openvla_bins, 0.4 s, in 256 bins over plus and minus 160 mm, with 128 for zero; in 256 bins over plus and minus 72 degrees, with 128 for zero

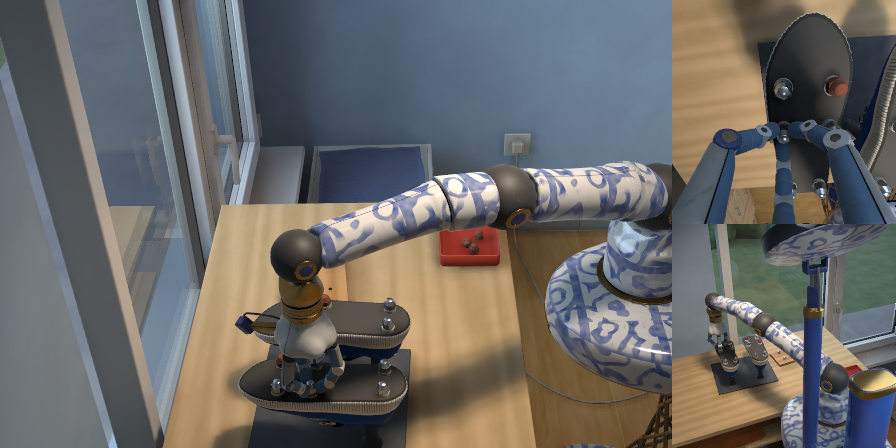R -39 244 1510, 5 80 60, 62 -50 60, 12, tips 0 -14 146, 12 7 146, -13 7 146. Base. Camera 1278, -6 -80 -60

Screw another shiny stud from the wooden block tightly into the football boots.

128 129 129 128 128 128 33 128 117 133 142 136 135 114 137 136 128 128 128
